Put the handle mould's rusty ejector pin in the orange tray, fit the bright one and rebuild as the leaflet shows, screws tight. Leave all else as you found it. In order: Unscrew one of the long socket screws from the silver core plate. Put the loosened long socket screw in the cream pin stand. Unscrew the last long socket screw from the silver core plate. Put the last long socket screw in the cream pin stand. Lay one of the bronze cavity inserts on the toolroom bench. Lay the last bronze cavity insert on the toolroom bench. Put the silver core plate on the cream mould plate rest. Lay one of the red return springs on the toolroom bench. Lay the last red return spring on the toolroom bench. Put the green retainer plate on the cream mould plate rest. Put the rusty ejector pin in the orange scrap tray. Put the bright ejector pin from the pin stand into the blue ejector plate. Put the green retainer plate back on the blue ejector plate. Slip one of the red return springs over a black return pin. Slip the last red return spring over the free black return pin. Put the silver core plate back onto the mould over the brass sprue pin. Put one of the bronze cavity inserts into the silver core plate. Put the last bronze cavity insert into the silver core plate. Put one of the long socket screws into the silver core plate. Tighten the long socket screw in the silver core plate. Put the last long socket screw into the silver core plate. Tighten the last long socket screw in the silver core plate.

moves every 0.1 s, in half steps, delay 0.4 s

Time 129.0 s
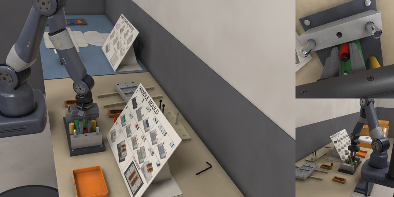C530 R447712531500600500405500467020e417574537

R505452482
R516468456
R524484429
R528510418
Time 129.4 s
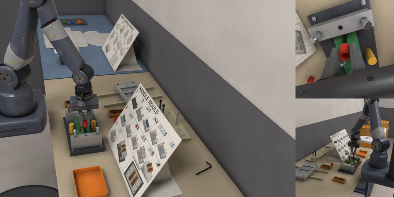C530 R447699531501600500406501467020e406568539

R527534423
R521562443
R511586465
R507596482
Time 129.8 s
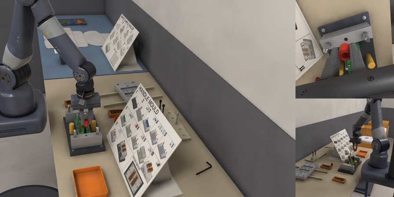C530 R451694519501600500405501467020e401567537

R504594489
R502574495
R499550498500500500500
R498532501
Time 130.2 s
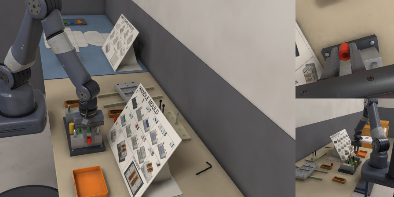C530 R455712508500600500405500467020e419578524

R498520501
hold
R498502501
hold
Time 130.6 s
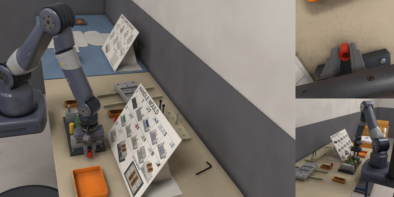C530 R455724507500600500406500467020e427585520

hold
hold
R498504501
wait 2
R498504501500500500515
R498504501500500500512
hold
R500500500
R500488500
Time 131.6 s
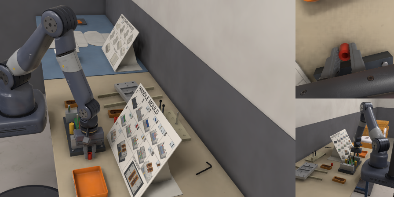C530 R455726507500600500405500467020e429587519

R498470501
R497446503500500500536
R497424508
R495410513
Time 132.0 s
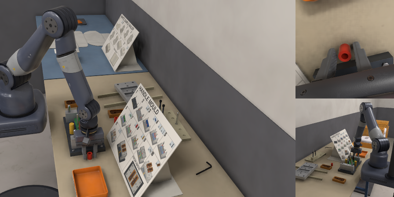C530 R455726507500600500405500467032e429587519

R492408521
R485420535
R479438557
R474462575
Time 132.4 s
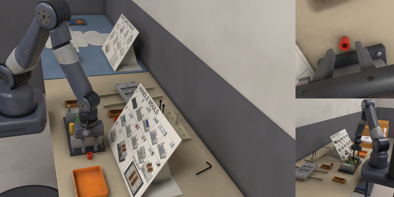C530 R455715508500600500405500467043e421580523

R469484585
R468498588
R469506585
R476512569
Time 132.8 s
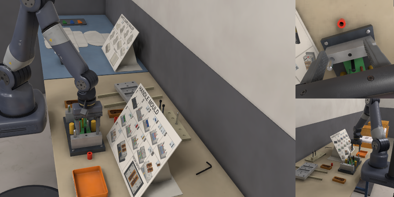C530 R452698516501600500405500467068e406569533

R485516546
R493514525
hold
R498502501
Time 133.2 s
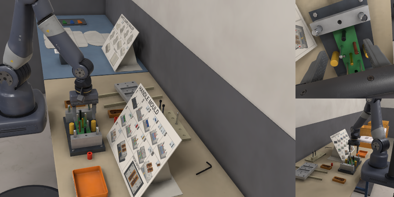C530 R446696535500600499405500467068e400566542

hold
hold
R500520500
R500542500
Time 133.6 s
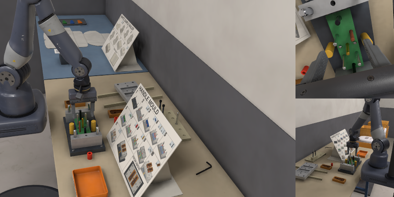C530 R443699542500600500405500467068e401566544

R502554499
R502556499
R500556500
R500554500
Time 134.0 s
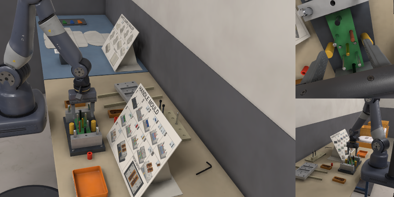C530 R443700542500600500405500467068e403567544

R500542500
R499524498
R497510499
hold
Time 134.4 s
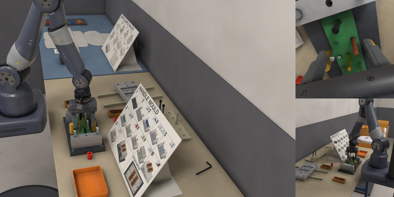C530 R444713542500600500405500467068e417573543

R498500501
R500500500500500500460
R500500500500500500460
R499500498500500500460
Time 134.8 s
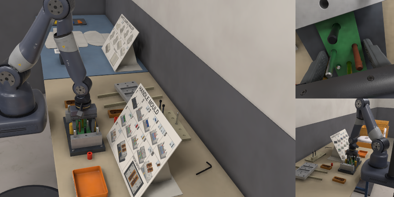C530 R444719542500600500406500467068e424578543

hold
hold
R498498501500500500460
R500498500500500500490
R500498500500500500490
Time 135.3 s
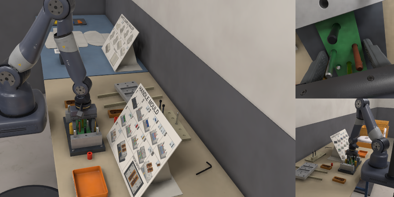C530 R444720542500600500406500467064e424578543

R500498500500500500490
R500492500
R500488500
R500486500
R499486498
hold
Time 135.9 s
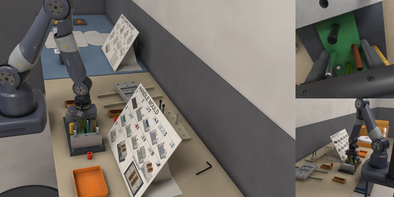C530 R444720542500600500405500467057e424578543

hold
R498498501
hold
R500496500
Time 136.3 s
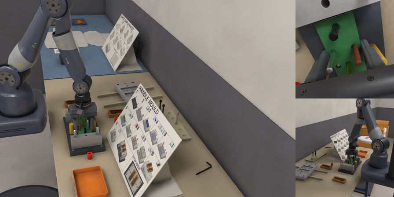C530 R444717542500600500406500467057e422576543

R500480500
R500462500
R497454499
R497450499
R498448501
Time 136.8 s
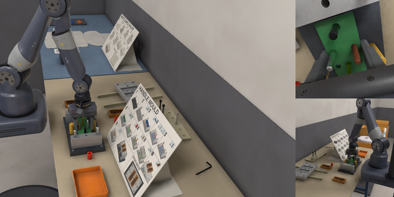C530 R444717542500600500406500467057e421576543

R499450503
R502454510
R505458522
R513470549502498499500
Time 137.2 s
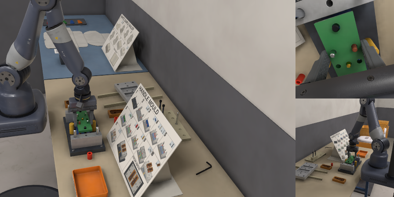C530 R443707542500600500406500467057e411570544

R520484576502496499500
R524494594501496502500
R525498603501496502500
R526498604502496499500
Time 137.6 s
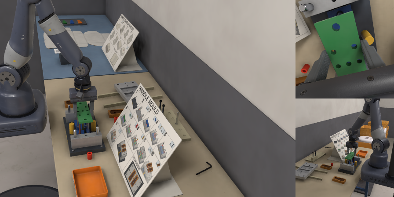C530 R444697544500600499406500467057e400566545

R525498607502496499500
R526500606502494499500
R526504604503494501500
R524518601503496501500
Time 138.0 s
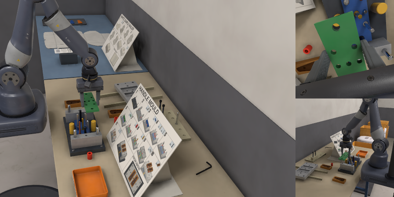C530 R449695564500600499406500465057e402566553

R524534596502496499500
R524552590502496499500
R521564584502496499500
R520570581502496499500
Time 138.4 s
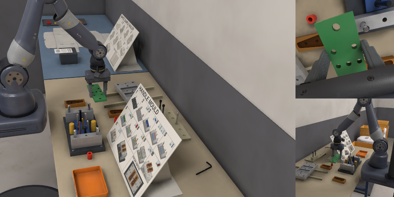C530 R454696587500600499408500461057e407570564

R518568573
R513560551502498499500
R506550530
R503534512
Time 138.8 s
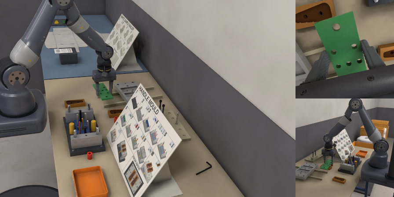C530 R459707608500600499409500458057e417580578

R502520504
R499508498
hold
hold
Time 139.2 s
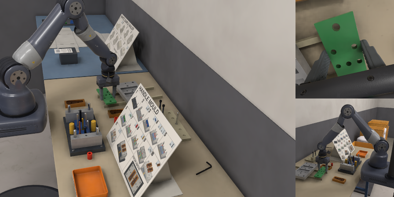C530 R462720620500600499410500457057e424591589

hold
hold
R498498496
R500496496
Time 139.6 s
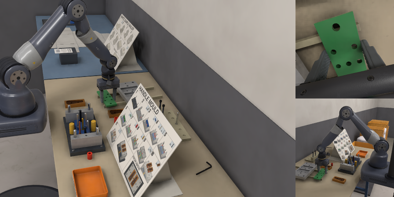C530 R462723620500600500410500457057e425593590

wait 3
R497500499
R499502498
hold
hold
R498502496500500500514
R498502496500500500510
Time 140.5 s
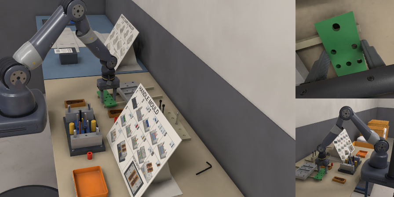C530 R462723620500600500410500457057e425593590

hold
hold
R499488498
R499468498
R494448485504500500460
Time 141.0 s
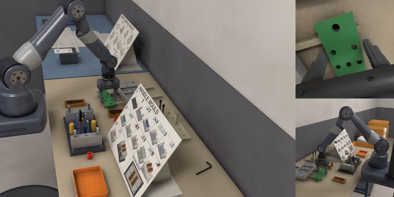C530 R462724620500600500410500457068e426594590

R487438460511500504460
R482434438513502505460
R478436424516504506467
R475440422518504507500
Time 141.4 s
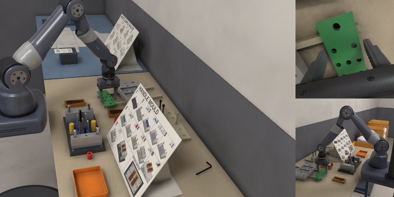C530 R462721620500600500410500457067e424592589

R475440417521502508500
R473448413521502508500
R472462410521504508500
R472476405521504508500
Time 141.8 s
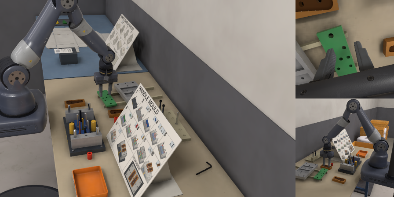C530 R459707608497600509409501458032e418580576

R471490403522504510500
R471498403522502510500
R470500402522502510500
R471498403520504511500
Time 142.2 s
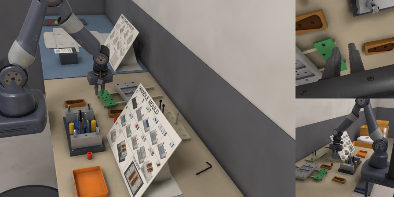C530 R453696590492596526408503461017e410571559

R473498403520504511500
R473502403522502510500
R474506405520502511500
R478512420515502509500
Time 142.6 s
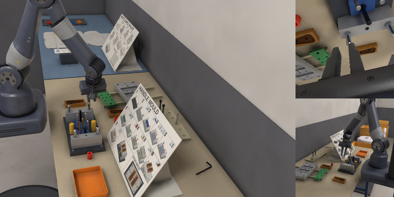C530 R447694568486590542407503464017e410570545

R485522450509500507500
R491522475
R496510491501498502500
R499502498
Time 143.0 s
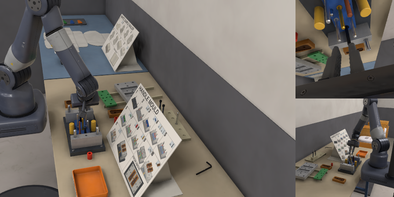C530 R441695547482580557405501467017e414573529

hold
hold
hold
hold
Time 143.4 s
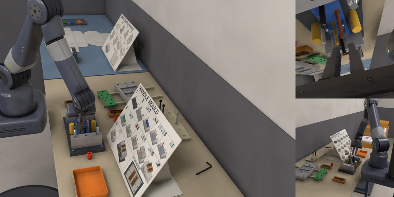C530 R439698540479576561405500467017e417577522

R499500503
hold
hold
hold
R498514501
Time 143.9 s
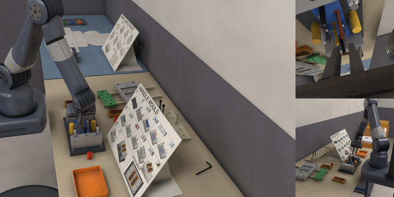C530 R439698540479577561406500467017e417577522

R498530501
R497538499500502500500
R499536498
R500526500
R500516500
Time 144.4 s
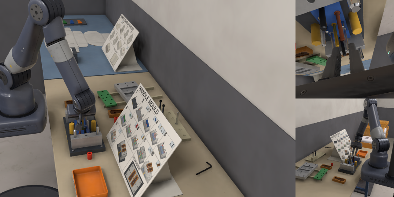C530 R439701540479577561406500467017e418578521

hold
hold
R498500501500500500483
hold
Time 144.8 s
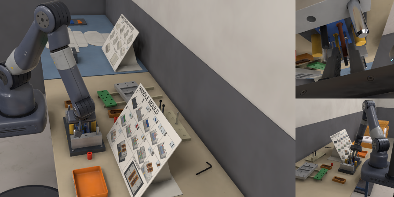C530 R439707540479576561405500468017e424583518

hold
R500498500
hold
R500494500
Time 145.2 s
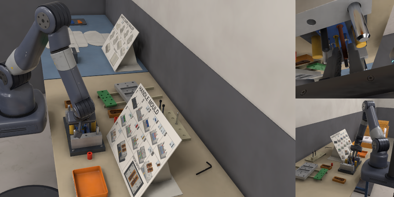C530 R439708540479577561405500468010e424583518

R498488501
R498486501
R498488501
R500492500
hold
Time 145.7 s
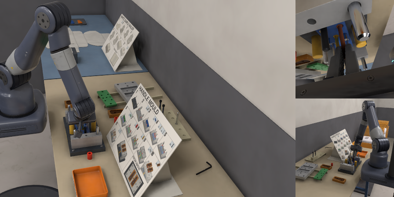C530 R439708540479577561405500468006e424583518

hold
hold
R498478501
R498454501
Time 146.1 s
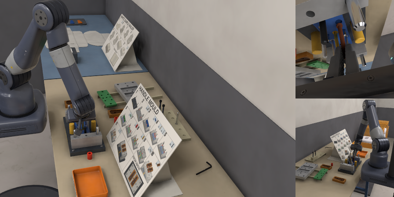C530 R439705540479577561405500468006e422581519

R497432499
R497422499
R500428496496500500500
R503442488492500501500
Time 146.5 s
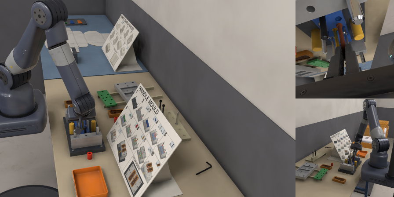C530 R439702540480577561405500468006e421580520

R510464472483502501500
R514484457474504500500
R518496446468506501500
R518502442465506500500
